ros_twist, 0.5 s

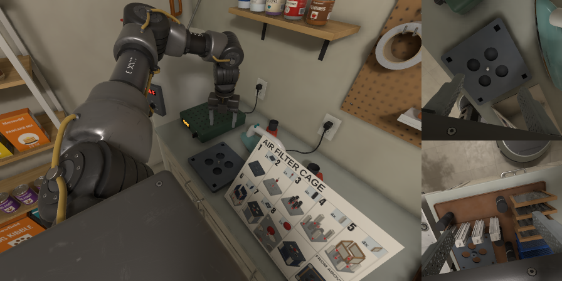R 341 -390 1237, 0 0 -100, 0 100 0, 110. L 500 540 1103, 0 0 -100, 69 -72 0, 76. Base. Head 54 43. Camera 99 67 1587, 43 59 -68, 81 -59 0

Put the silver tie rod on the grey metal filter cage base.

right_twist: {linear: {x: 0.000, y: 0.000, z: 0.000}, angular: {x: 0.00, y: 0.00, z: 0.00}}
right_gripper: {position: 0.110}
left_twist: {linear: {x: -0.047, y: -0.038, z: -0.162}, angular: {x: 0.00, y: 0.00, z: 0.00}}
left_gripper: {position: 0.076}
cmd_vel: {linear: {x: 0.000, y: 0.000}, angular: {z: 0.000}}
head: {pan: 0.00, tilt: 0.00}
